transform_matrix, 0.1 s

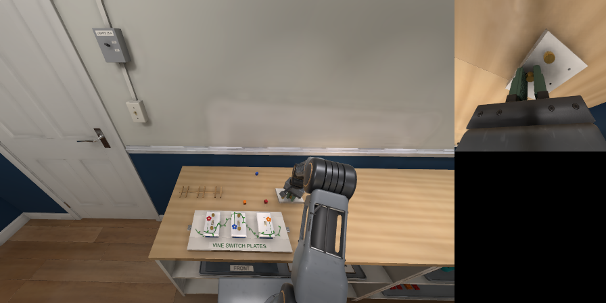R 543 -181 33, 0 0 -100, 72 70 0, 14. Base. Camera 27 167 731, 80 0 -60, 1 -100 0
matrix: -0.698 0.716 0.000 0.543 0.716 0.698 0.004 -0.181 0.003 0.002 -1.000 0.033; gripper: 0.014
base: 0.000 0.000 0.000

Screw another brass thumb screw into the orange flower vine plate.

matrix: -0.698 0.716 0.000 0.543 0.716 0.698 0.004 -0.181 0.003 0.002 -1.000 0.042; gripper: 0.000
